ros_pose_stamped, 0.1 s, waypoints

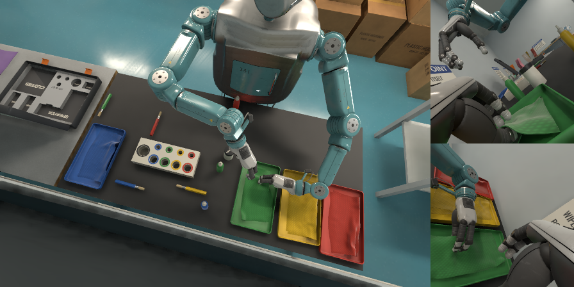R 531 41 188, 0 0 -100, 71 70 0, 65, tips 15 7 125, 21 87 125, 4 87 125. L 531 149 31, 0 -61 -79, -7 79 -61, 14, tips 15 -33 124, 21 -62 126, 4 -61 126. Base. Camera 805 -18 1003, -38 -8 -92, -24 97 2
right_pose: {position: {x: 0.5312, y: 0.0410, z: 0.1879}, orientation: {x: -0.385, y: -0.923, z: 0.001, w: 0.002}}
right_gripper: {position: 0.0649}
right_thumb: {thumb_x: 0.0151, thumb_y: 0.0070, thumb_z: 0.1246}
right_index: {index_x: 0.0213, index_y: 0.0868, index_z: 0.1254}
right_middle: {middle_x: 0.0043, middle_y: 0.0869, middle_z: 0.1251}
left_pose: {position: {x: 0.5312, y: 0.1495, z: 0.0311}, orientation: {x: 0.031, y: -0.945, z: 0.324, w: 0.012}}
left_gripper: {position: 0.0137}
left_thumb: {thumb_x: 0.0154, thumb_y: -0.0329, thumb_z: 0.1242}
left_index: {index_x: 0.0211, index_y: -0.0621, index_z: 0.1257}
left_middle: {middle_x: 0.0040, middle_y: -0.0611, middle_z: 0.1258}
base: {forward: 0.0000, left: 0.0000, turn_left: 0.000}

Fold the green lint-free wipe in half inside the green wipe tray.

right_pose: {position: {x: 0.5315, y: 0.0399, z: 0.1876}, orientation: {x: -0.388, y: -0.922, z: 0.001, w: 0.001}}
right_gripper: {position: 0.0652}
right_thumb: {thumb_x: 0.0152, thumb_y: 0.0067, thumb_z: 0.1245}
right_index: {index_x: 0.0212, index_y: 0.0870, index_z: 0.1254}
right_middle: {middle_x: 0.0043, middle_y: 0.0871, middle_z: 0.1251}
left_pose: {position: {x: 0.5314, y: 0.1493, z: 0.0314}, orientation: {x: 0.033, y: -0.945, z: 0.325, w: 0.011}}
left_gripper: {position: 0.0324}
left_thumb: {thumb_x: 0.0154, thumb_y: -0.0239, thumb_z: 0.1242}
left_index: {index_x: 0.0211, index_y: -0.0701, index_z: 0.1247}
left_middle: {middle_x: 0.0041, middle_y: -0.0703, middle_z: 0.1247}
base: {forward: 0.0000, left: 0.0009, turn_left: 0.001}
